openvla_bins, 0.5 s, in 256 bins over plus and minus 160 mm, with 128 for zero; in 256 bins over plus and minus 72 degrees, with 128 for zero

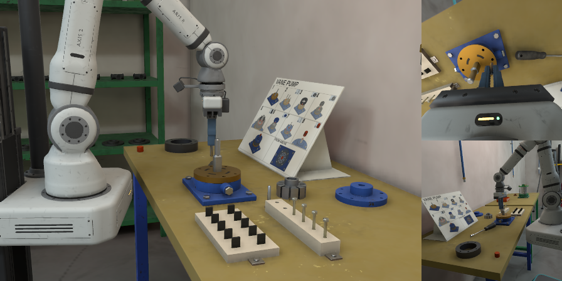R 2 0 1188, -1 98 20, -4 -20 98, 6. Base. Camera 368, 0 -98 -20

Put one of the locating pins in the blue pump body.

127 142 132 128 128 128 1 128 128 128
